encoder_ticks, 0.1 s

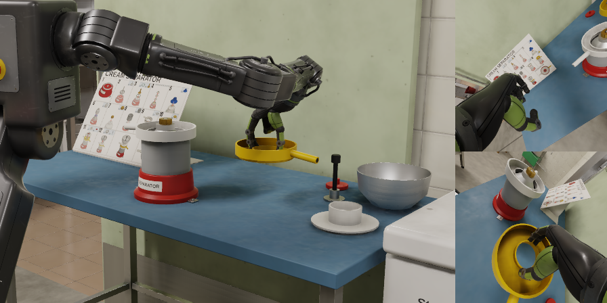R joints 48 66 -43 67 108 -80 -76, 475 -454 145, 1 -1 -100, 39 92 0, 63, tips 15 6 124, 24 84 125, 6 83 125, -10 41 56, -22 40 52. L joints 114 50 -105 111 86 -56 36, 494 142 314, -1 0 -100, -87 49 1, 25, tips 16 -19 106, 17 -74 107, 7 -43 74, -10 -40 66, -21 -40 59. Torso joints 433. Base. Camera -1216 -840 524, 94 27 -22, 28 -96 1
2593,2797,1559,2806,3275,1141,1179,63,15,6,124,24,84,125,6,83,125,-10,41,56,-22,40,52,3348,2616,850,3311,3023,1406,2456,25,16,-19,106,17,-74,107,7,-43,74,-10,-40,66,-21,-40,59,433,0,0,2048

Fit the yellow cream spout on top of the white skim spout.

2662,2828,1548,2877,3282,1105,1270,48,16,31,122,23,70,124,6,71,123,-11,43,56,-21,41,52,3348,2616,850,3310,3023,1406,2455,25,16,-19,106,17,-74,107,7,-43,74,-10,-40,66,-21,-40,59,433,0,0,2048
